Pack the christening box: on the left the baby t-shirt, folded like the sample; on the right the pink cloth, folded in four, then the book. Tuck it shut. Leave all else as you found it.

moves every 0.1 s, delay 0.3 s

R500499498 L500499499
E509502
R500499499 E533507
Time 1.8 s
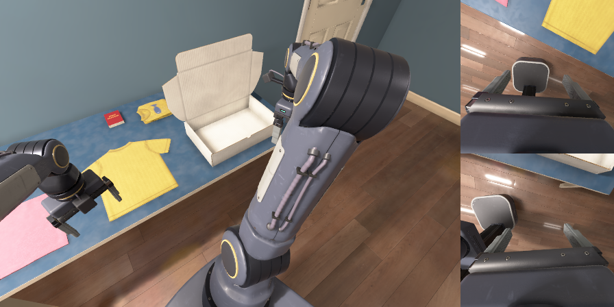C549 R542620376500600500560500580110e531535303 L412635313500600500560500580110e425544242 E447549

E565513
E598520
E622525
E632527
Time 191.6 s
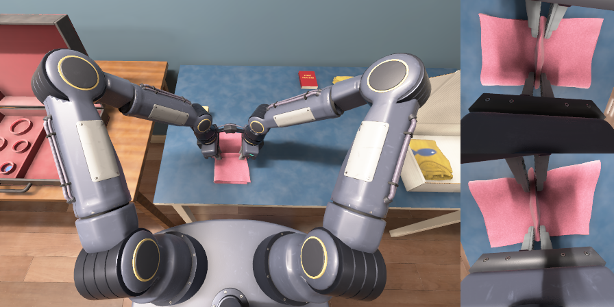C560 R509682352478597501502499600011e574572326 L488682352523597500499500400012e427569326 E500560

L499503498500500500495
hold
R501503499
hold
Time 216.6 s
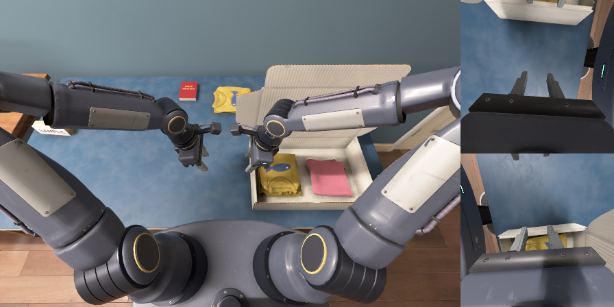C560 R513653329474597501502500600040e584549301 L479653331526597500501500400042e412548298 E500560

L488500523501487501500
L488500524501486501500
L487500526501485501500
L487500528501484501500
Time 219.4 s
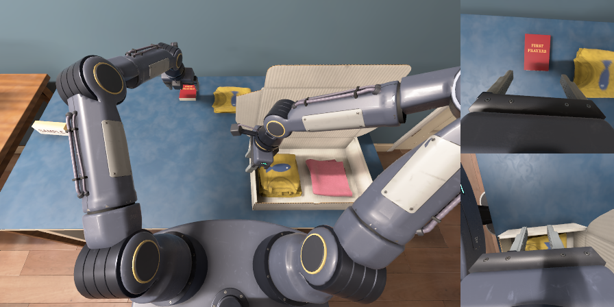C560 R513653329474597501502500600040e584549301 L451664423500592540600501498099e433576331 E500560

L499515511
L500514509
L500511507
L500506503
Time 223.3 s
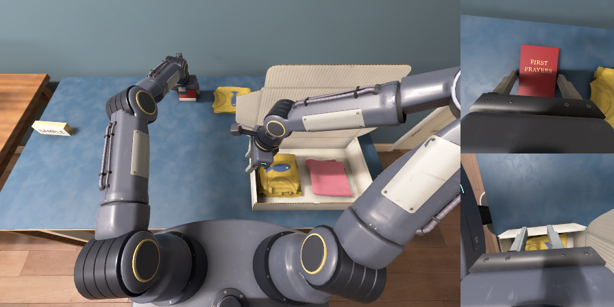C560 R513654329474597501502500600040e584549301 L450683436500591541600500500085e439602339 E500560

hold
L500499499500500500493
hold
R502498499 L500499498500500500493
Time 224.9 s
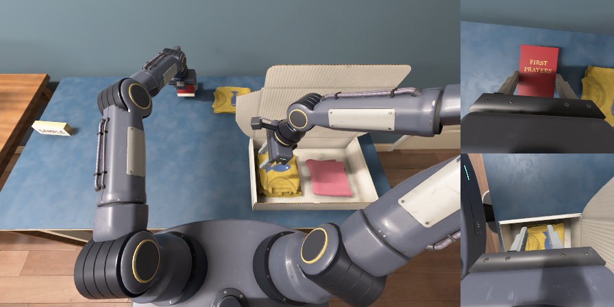C560 R524648329469595500500500600040e593547289 L450674435500591541600500500074e438594338 E500560

R518490500500499502500 L503481476e491469487
R517490500500500502489 L504481470e491466484
R518489501500500503500 L505480465e494462480
R519489500500499503500 L506481461e496462478
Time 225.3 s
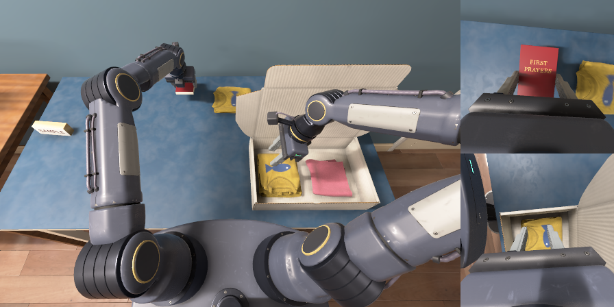C560 R532643330466594500500500600040e596546280 L451667430500591541600500500074e436584334 E500560

R519489500 L507483458e498464476
R518489500500500502500 L507485458e500467476
R518489500 L507487459e502471476
R519489501500500502500 L508490460e503474477
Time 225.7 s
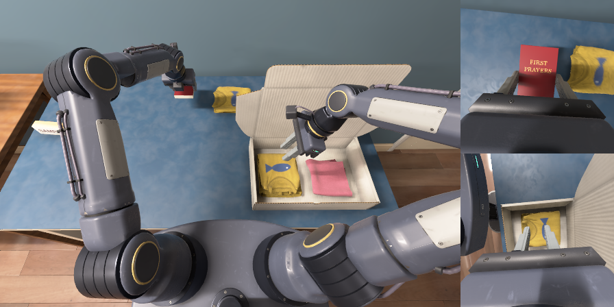C560 R540639330462592500499500600029e597544273 L453659415500591541600500500074e433567326 E500560

R518489500500500502500 L509492460e504477479
R518489500500500502500 L510493463e506480480
R518489501500500502500 L512494462e508481480
R518489501500500502500 L513494462e508483480
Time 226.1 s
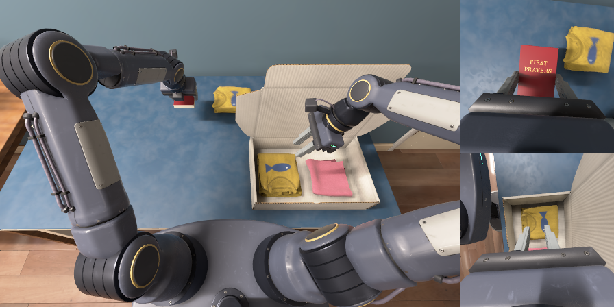C560 R548634331459591500499500600029e597543267 L456654397500591541600500500074e433553315 E500560

R517489500500500502500 L514494463e509484480
R516490500500500502500 L514496465e510486481
R516490501 L515496465e511487482
R515491500500500501500 L516496465e511488482
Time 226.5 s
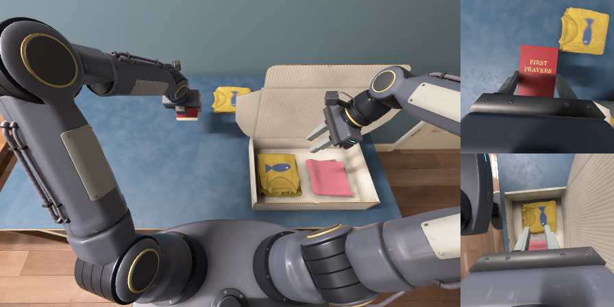C560 R556630332456590500499500600029e596541263 L461651381500591541600500500074e436544305 E500560

R514491500500500502500 L516497466e511490483
R513491500500500502500 L516498468e510492484
R513492500 L516498469e509492485
R512492500500500501500 L515498470e509493486
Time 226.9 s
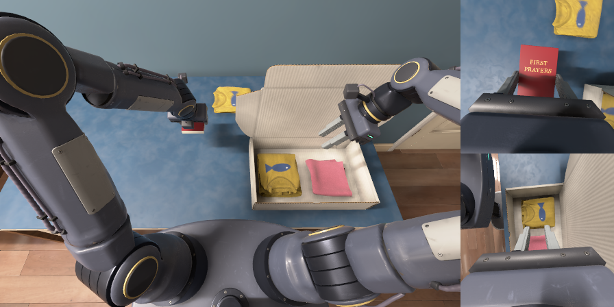C560 R563626332454589500499500600029e595541261 L468650366500591541600500500074e441538297 E500560

R511493500 L514499473e509494488
R510493500500500501500 L513499475e508495489
R509494500500500501500 L511499478e507496491
R505496499500500501500 L508499483e505498494
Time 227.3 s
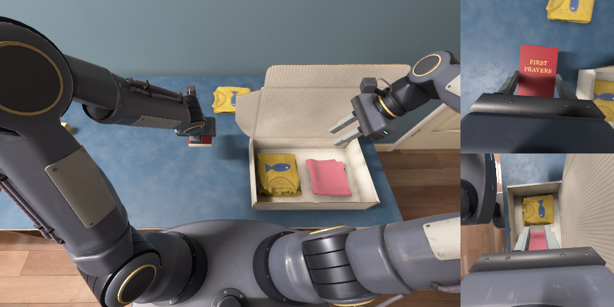C560 R569622333452588500499500600029e596541260 L475649353500591541600500500074e445534290 E500560

R502498500 Le502500497
hold
R499499499
hold
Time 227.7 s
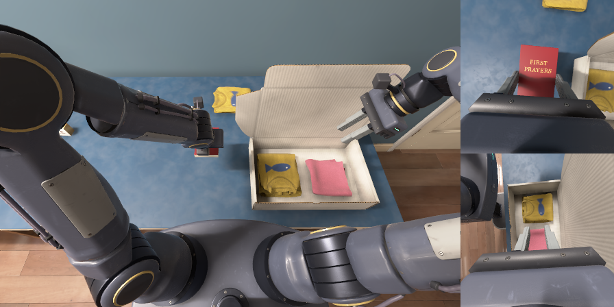C560 R573620333450587499499500600029e596542260 L480649344500591541600500500074e448532286 E500560

hold
hold
R497499499 L500500499
hold
L499500499
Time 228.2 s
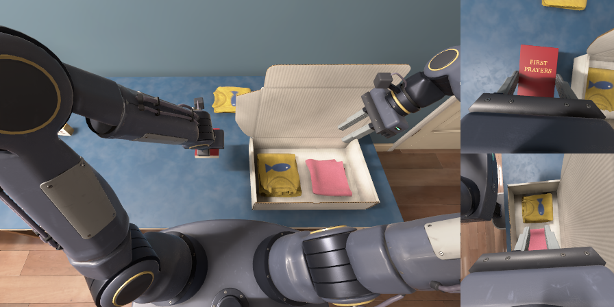C560 R573620333450587499499500600029e597542260 L481649343500591541600500500074e448532285 E500560

hold
hold
hold
B498494500
B495484501
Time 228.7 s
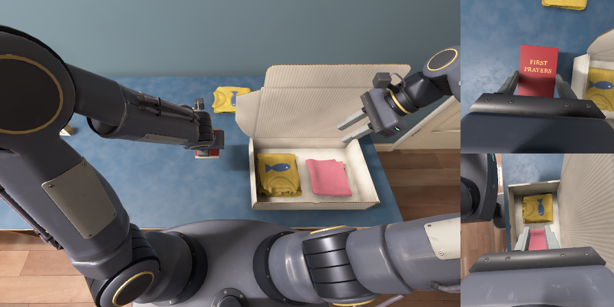C560 R573620333450587499499500600029e596542260 L481649343500591541600500500074e449532286 E500560

B492472501
L502498498501500501500 B488462501
B486453501
B484447501
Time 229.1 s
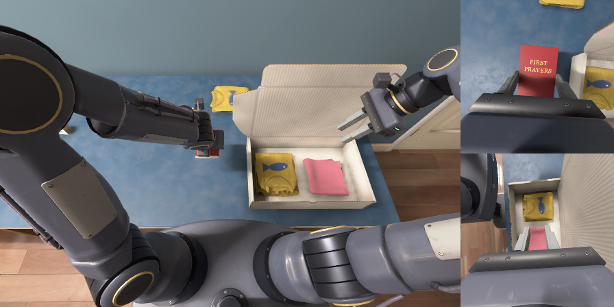C560 R573620333450587499499500600029e596542260 L481649343500591540600500500074e448532286 E500560

L500500500 B482441502
B481439502
B481438502
B482441501
